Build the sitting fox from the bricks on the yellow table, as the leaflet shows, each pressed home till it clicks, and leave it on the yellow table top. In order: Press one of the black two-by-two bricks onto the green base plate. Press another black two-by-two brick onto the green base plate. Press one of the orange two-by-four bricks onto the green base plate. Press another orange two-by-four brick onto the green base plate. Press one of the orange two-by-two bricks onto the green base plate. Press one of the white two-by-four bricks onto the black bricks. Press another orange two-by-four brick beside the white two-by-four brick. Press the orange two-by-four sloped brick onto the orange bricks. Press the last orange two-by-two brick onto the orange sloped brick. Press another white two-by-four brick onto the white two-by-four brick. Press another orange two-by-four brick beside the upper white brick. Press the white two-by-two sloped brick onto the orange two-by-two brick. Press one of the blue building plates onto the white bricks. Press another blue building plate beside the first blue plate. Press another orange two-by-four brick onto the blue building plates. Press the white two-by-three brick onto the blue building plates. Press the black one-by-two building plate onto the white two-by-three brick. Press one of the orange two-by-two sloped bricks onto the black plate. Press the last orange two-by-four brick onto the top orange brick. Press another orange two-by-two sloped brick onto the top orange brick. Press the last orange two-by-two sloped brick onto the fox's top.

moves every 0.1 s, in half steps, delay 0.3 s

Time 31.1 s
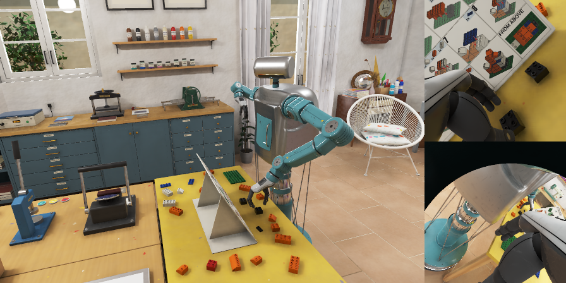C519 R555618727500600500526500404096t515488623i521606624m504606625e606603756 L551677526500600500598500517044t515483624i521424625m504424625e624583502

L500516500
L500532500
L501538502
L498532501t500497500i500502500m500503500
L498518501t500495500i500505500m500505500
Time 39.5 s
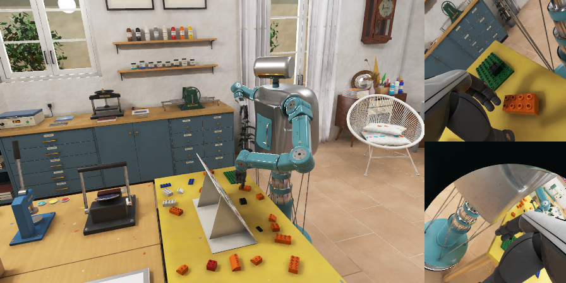C519 R555618727500600500526500404096t515488623i521606624m504606625e606603756 L535678570500600501522501402044t515483624i521424625m504424625e599614511

L501500456
hold
hold
hold
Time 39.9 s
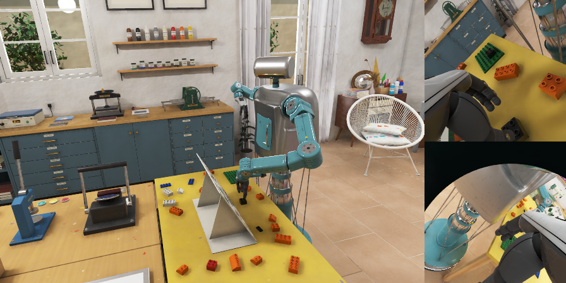C519 R555618727500600500526500404096t515488623i521606624m504606625e606603756 L535678549500600501521501402044t515483624i521424625m504424625e602609508

hold
L498518501498500501500
L497532502
L498536501
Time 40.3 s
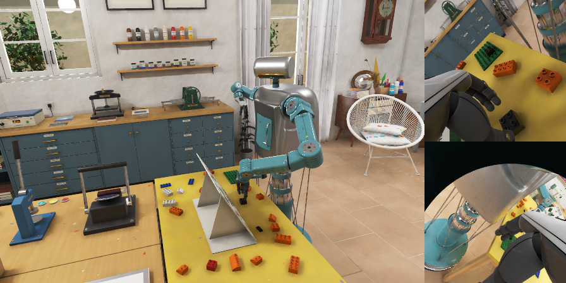C519 R555618727500600500526500404096t515488623i521606624m504606625e606603756 L535678548500600500521500402044t515483624i521424625m504424625e602609508

L500530500t500497500i500502500m500502500
L500520500t500495500i500504500m500504500
Li500504500
Lt500496500i500504500m500504500
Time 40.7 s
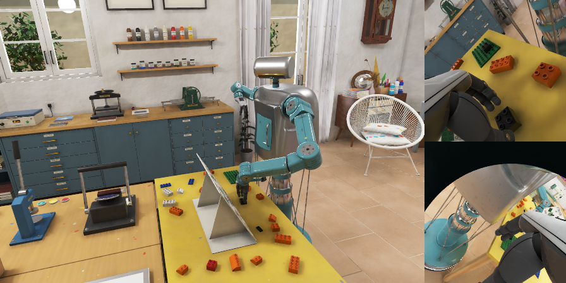C519 R555618727500600500526500404096t515488623i521606624m504606625e606603756 L535684548500600500521500402044t515483624i521424625m504424625e601612510

Lt500497500i500504500m500504500
Lt500497500i500504500
Lt500497500i500504500m500504500
Lt500497500i500504500
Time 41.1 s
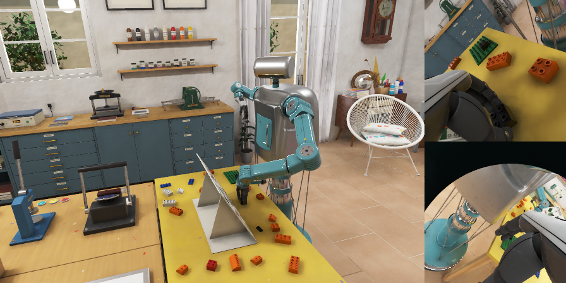C519 R555618727500600500526500404096t515488623i521606624m504606625e606603756 L535685549500600500521500402034t515478624i521429625m504429625e601613510

L499496503t500501500i500499500m500504500
L499474513t500496499i500502499m500499500
L496454532500498500500t501490498i500505499m500501500
L490460570t501485497i500509498m500502499
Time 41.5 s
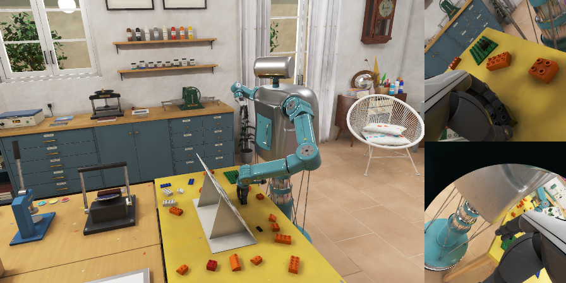C519 R555618727500600500526500404096t515488623i521606624m504606625e606603756 L535685549500600500521500402029t515477624i521432625m504432625e601613510

L488480608500496500500m500504499
L484490631i499510498m500505498
L483490633500496500500t501487497e446540538
L485490632502496499500
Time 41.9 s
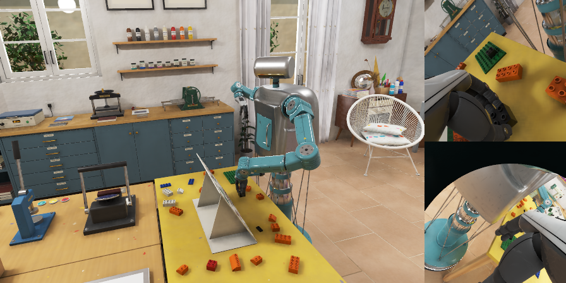C519 R555618727500600500526500404096t515488623i521606624m504606625e606603756 L533678562500600499523499403027t515474624i521432625m504432625e598614511

L485490632503496501500
L483492633501496502500
L484494628500496500500
L487502601
